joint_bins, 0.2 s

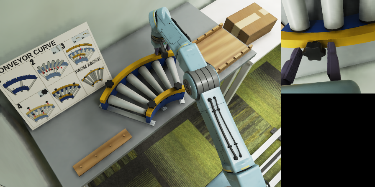R joints 15 62 -5 37 -25 97 -35, 735 -196 111, 0 -1 -100, 21 98 0, 49. Torso joints 504. Base. Camera 194 335 993, 40 -32 -86, -62 -78 0

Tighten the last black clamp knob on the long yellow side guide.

132 124 137 136 122 124 83 31 128 128 128 128
